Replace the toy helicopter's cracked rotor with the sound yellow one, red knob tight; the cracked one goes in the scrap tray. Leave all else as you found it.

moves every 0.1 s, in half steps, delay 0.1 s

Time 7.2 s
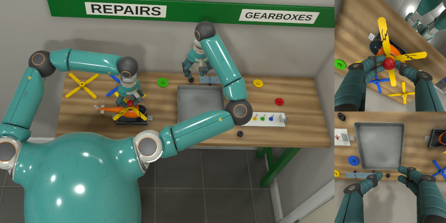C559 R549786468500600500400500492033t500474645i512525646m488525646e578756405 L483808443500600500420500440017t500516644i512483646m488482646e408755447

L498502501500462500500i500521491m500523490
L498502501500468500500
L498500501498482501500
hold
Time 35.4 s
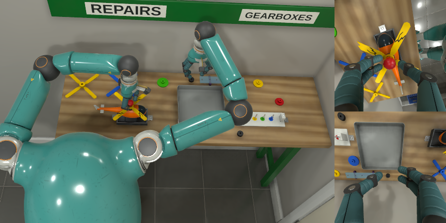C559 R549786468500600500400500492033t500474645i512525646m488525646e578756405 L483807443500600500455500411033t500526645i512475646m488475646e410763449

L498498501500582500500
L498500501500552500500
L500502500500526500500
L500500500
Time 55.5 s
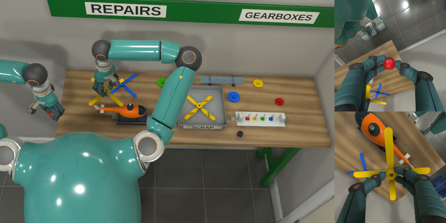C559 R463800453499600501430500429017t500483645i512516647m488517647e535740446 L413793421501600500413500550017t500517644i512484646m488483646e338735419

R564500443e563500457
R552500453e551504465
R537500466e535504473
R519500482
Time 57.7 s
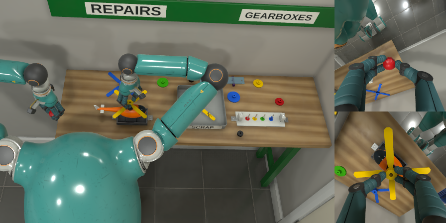C559 R485805445501600501430501429017t500483645i512516647m488517647e557745433 L413793421500600500413500550017t500517644i512484645m488483646e338735419

R500504500501508502500
R500508500500516500500
R500512500500518500500
R500514500500516500500
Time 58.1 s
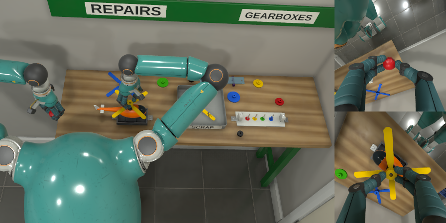C559 R485806445501600501425501434017t500483645i512516646m488517647e557745433 L413793421500600500413500550017t500517644i512484645m488483646e338735419

R500512500500510500500
R500510500
R500508500
R500506500
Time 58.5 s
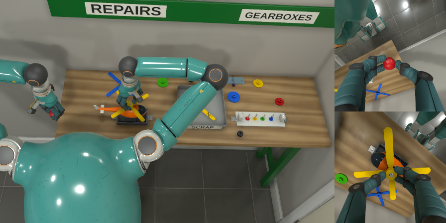C559 R485808445501600501421501439017t500483645i512516646m488517647e557746433 L413793421500600500413500550017t500517644i512484645m488483646e338735419

hold
hold
R500500500t500505498i500496499m500495499
R500498500t500501500i500499500m500499500
R500496500t500499500i500501500m500501500e499492496
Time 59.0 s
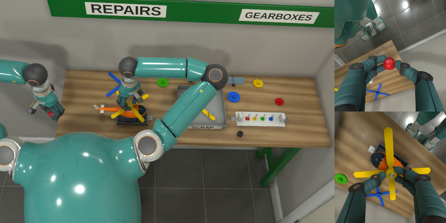C559 R485809445501600501421501439018t500482645i512517647m488517647e557746433 L413793421500600500413500550017t500517644i512484645m488483646e338735419

R500494500t500497500i500503500m500503500 L504500502
R500492500t500496500i500504500m500504500 L525500508
R501486502t500493500i500507500m500507500 L551500517500502500500
R501470502t500495500m500505500 L575502523
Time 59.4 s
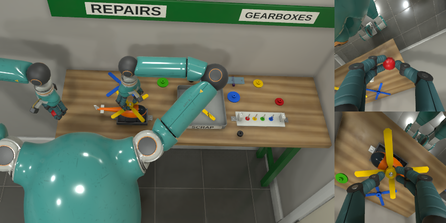C559 R485807444501600501421501439025t500478646i512520647m488521647e557745433 L416793422500600500413500550017t500517644i512484645m488483646e340734420

R504454499 L589502527500502500500
R528444492 L593502529
R552442485 L597502531500502500500e596488537
R577458477 L598502530500504500500e595490529
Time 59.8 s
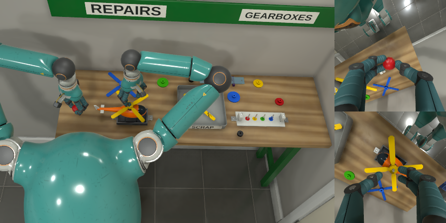C559 R489797443501600501421501439034t500474646i512525647m488525647e559744429 L436794428500600500414500551017t500517644i512484645m488483646e359731431

R593476471 L598502530502504499500
R599488469 L597502531
R600490470 L597502531502502499500
R600490470498500501500 L597502531
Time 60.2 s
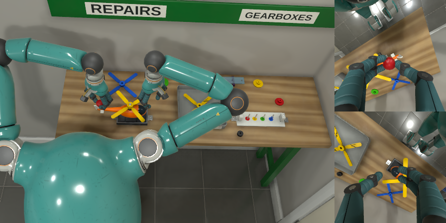C559 R509792437500600501421501439034t500474646i512525647m488525647e573751412 L457794435500600500415500553017t500517644i512484645m488483646e380731437

R600490470 L594506531499502498500
R599490472e524540401 L587514529499504498500
R595490473e513526400 L575524523
R582490476e505514412 L550532516
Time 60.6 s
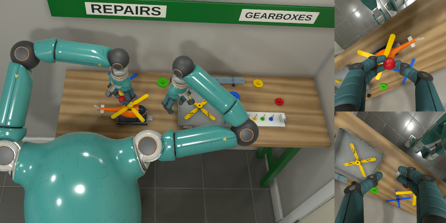C559 R531789430499600500420499439034t500474646i512525647m488525647e582762389 L477797442500600499417500555017t500517644i512484645m488483646e401734439

R565492481e497504432 L526536509
R536496490e496500461 L510522505
L503508500502500499500
L500500500
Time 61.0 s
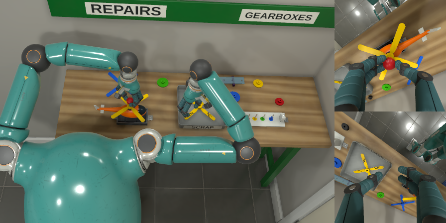C559 R543788427500600500420500439034t500474646i512525647m488525647e582764374 L483803444500600500417500555017t500517644i512484645m488483646e408739440

hold
hold
hold
R500500500 L500506500
L500512503
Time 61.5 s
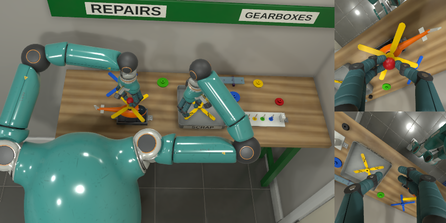C559 R543788427500600500420500439034t500474646i512525647m488525647e582764374 L483803444500600500417500555017t500517644i512484645m488483646e408738440

L500514503
L500512503
L501510502
L500510500
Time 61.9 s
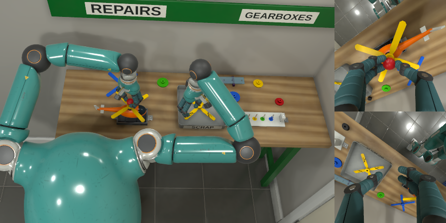C559 R543788427500600500420500439034t500474646i512525647m488525647e582764374 L483805444500600500417500555017t500517644i512484645m488483646e408740440

L499506498
L499504498
hold
hold
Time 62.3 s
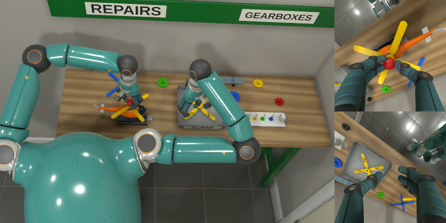C559 R543788427500600500420500439034t500474646i512525647m488525647e582764374 L483807444500600500417500555016t500517644i512484645m488483646e408740441

hold
hold
hold
L500500500500512500500
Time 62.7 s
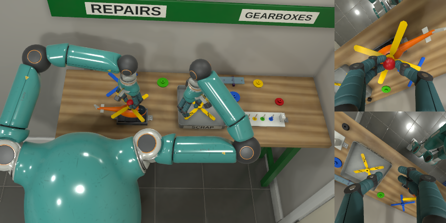C559 R543788427500600500420500439034t500474646i512525647m488525647e582764374 L483807444500600500417500555016t500517644i512484645m488483646e408740441

L500500500500530500500
L500500500501562502500
L498500501501592502500
L500500503500606500500
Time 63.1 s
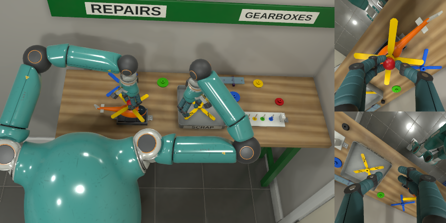C559 R543788427500600500420500439034t500474646i512525647m488525647e582764374 L483807444500600500440500580016t500517644i512484645m488483646e408742442

L500502503500610500500
L501502502501610502500
L501500502501608502500
L501502502500608500500
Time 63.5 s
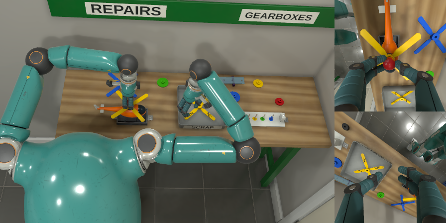C559 R543788427500600500420500439034t500474646i512525647m488525647e582764374 L483807445500600500518500598016t500517644i512484645m488483646e408748445

L501502502500610500500
L500500500503610500500
L502500499503608500500e503510503
L503502500500610500500
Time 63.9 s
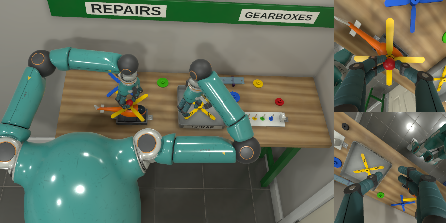C559 R543788427500600500420500439034t500474646i512525647m488525647e582764374 L483807445500600500585500553016t500517644i512484645m488483646e409753447

L503502500500610500500
L500500500500608500500
L500500500500608500500
L500502500500610500500
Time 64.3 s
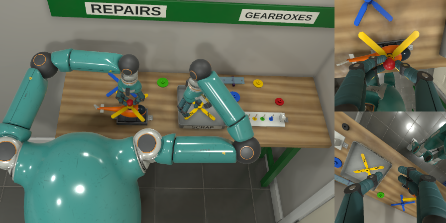C559 R543788427500600500420500439034t500474646i512525647m488525647e582764374 L484807444500600500597500474016t500517644i512484645m488483645e410757447

L500502497500610500500
L500500497503608500500
L499502498500610500500
L499502498500610500500
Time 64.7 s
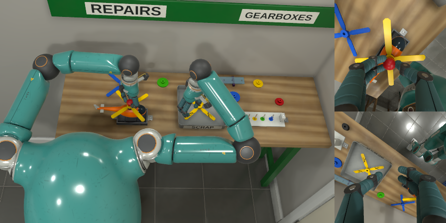C559 R543788427500600500420500439034t500474646i512525647m488525647e582764374 L484807444500600500546500411016t500517644i512484645m488483645e410760448

L499500498500610500500e498504501
L499500498500608500500e496488498
L500500500500608500500
L498500501500610500500
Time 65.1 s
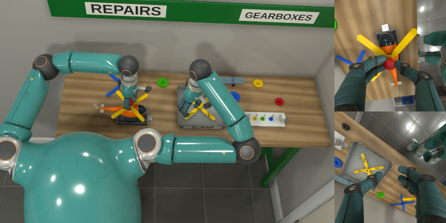C559 R543788427500600500420500439034t500474646i512525647m488525647e582764374 L483807444500600500466500406016t500517644i512484645m488483645e410761448

L498502501500606500500
L499502498500582500500
L499500498501556502500
L500500500501530502500
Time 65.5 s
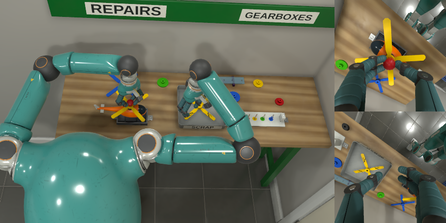C559 R543788427500600500420500439034t500474646i512525647m488525647e582764374 L483807444500600500414500449016t500517644i512484645m488483645e410763449

hold
hold
L500496500
L500492500
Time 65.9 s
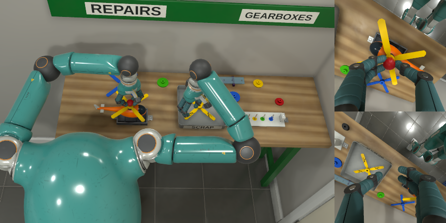C559 R543788427500600500420500439034t500474646i512525647m488525647e582764374 L483807444500600500410500457016t500517644i512484645m488483645e410764449

hold
hold
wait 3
L500502500t500487495i500511496m500512495
L498504501500498500500t500501500i500501500m500501500
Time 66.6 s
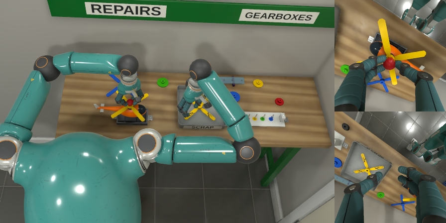C559 R543788427500600500420500439034t500474646i512525647m488525647e582764374 L483806444500600500410500457016t500517644i512484645m488483645e410763449

L498504501500496500500t500501500i500499500m500499500
L500500500500486500500t500502500i500497500m500497500
L499500498500448500500t500502500i500497500m500496500e496488498
L502500499499410498500t500503500i500497500
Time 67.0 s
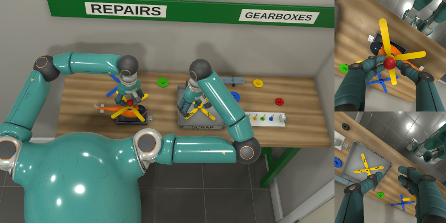C559 R543788427500600500420500439034t500474646i512525647m488525647e582764374 L483807444500600500412500452022t500520645i512482646m488481646e410763449

L502500499499394498500m500498500
L503500500500390500500i500497500m500498500
L501500502500390500500t500502500i500497500m500498500
L503500500499390498500t500502500
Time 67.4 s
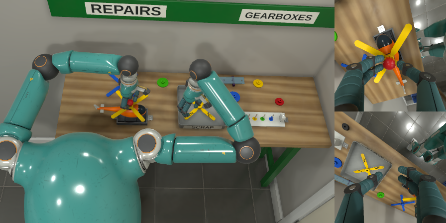C559 R543788427500600500420500439034t500474646i512525647m488525647e582764374 L483807444500600500469500405028t500523645i512479646m488478646e410760448

L501500502499388498500t500502501i500498501m500498501
L501500502500390500500t500502501e500478494
L501500502500390500500
L501500502500390500500
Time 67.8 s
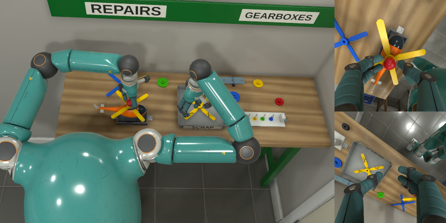C559 R543788427500600500420500439034t500474646i512525647m488525647e582764374 L484807444500600500550500413033t500525645i512476647m488475647e410757447

L500500503499390498500
L500500503499390498500
L500500503500388500500
L500498500500390500500e499474490
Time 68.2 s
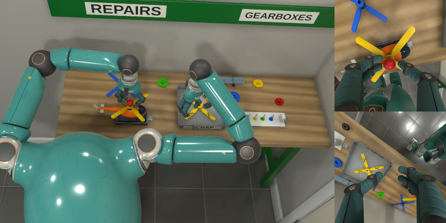C559 R543788427500600500420500439034t500474646i512525647m488525647e582763374 L484807444500600500598500479033t500526646i512475647m488475647e409753446

L498500501500390500500
L498500501499390498500
L498500501499390498500
L497500500500390500500e500470487
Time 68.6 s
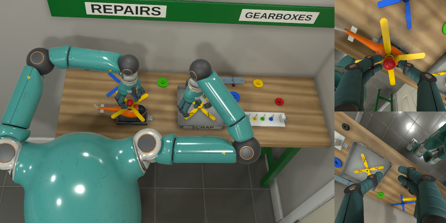C559 R543788427500600500420500439034t500474646i512525647m488525647e582764374 L484807445500600500581500558033t500526646i512475647m488475647e409748444

L497500500500390500500
L499500498499390498500
L499500498499390498500
L499500498498390501500
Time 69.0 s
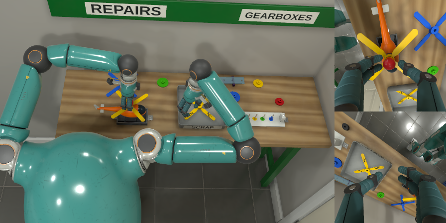C559 R543788427500600500420500439034t500474646i512525647m488525647e582763374 L483807445501600500511500599033t500526646i512475647m488475647e408742442

L497500497498388501500
L499500498500394500500e501486492
L499500498500420500500
L499500498499448498500
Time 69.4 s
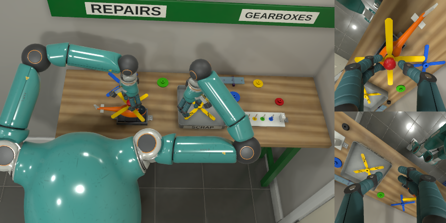C559 R543788427500600500420500439034t500474646i512525647m488525647e582763374 L483807444500600500434500575033t500526646i512475647m488475647e409737439

L500500500500474500500
L500500500500492500500
L500500500
hold
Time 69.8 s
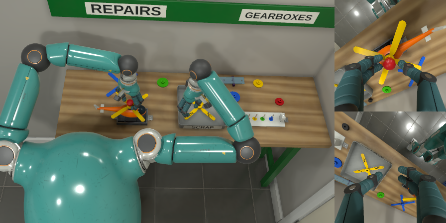C559 R543788427500600500420500439034t500474646i512525647m488525647e582763374 L483807444500600500418500557033t500526646i512475647m488475647e409736438

Lt500495500i500505500m500505500
Lt500488500i500513500m500513500
Lt500495500i500503500m500503500
Lt500491497i500507498m500507498
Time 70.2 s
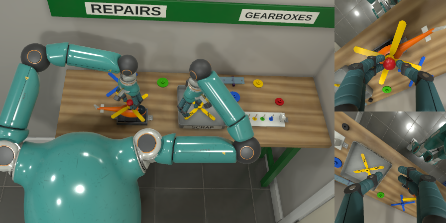C559 R543788427500600500420500439034t500474646i512525647m488525647e582763374 L483807444500600500418500557021t500520646i512482647m488481648e409736438

L498500501500502500500t500482491i500513494m500515493
L498500501500504500500t500479490i500516493m500518493
L501498502500512500500t500481491
L501498502500532500500t500481491m500518493
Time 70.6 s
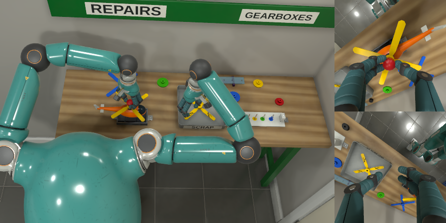C559 R543788427500600500420500439034t500474646i512525647m488525647e582763374 L482807444500600500419500559017t500517645i512484646m488481646e409736438

L501500502500556500500i500514495
L501500502500582500500
L501500502501600502500
L501500502503606500500
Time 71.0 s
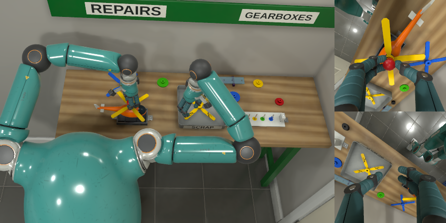C559 R543788427500600500420500439034t500474646i512525647m488525647e582763374 L483807445500600499457501590017t500517645i512484646m488482646e408740441

L501500502502608499500
L501500502500610500500
L503500500501608502500
L503500500501608502500
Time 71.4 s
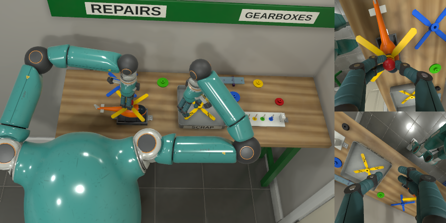C559 R543788427500600500420500439034t500474646i512525647m488525647e582763374 L483807445500600500537500593017t500517644i512484646m488482646e408746444

L502498499500608500500
L502498499500608500500
L502500499502608499500
L502500499502610499500
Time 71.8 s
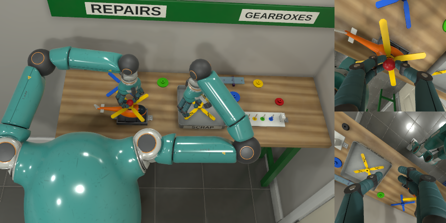C559 R543788427500600500420500439034t500474646i512525647m488525647e582763374 L484807445500600500593500536017t500517644i512484646m488482646e409752446

L502500499501610502500
L502500499501608502500
L499500498500608500500
L499500498500608500500e500510503
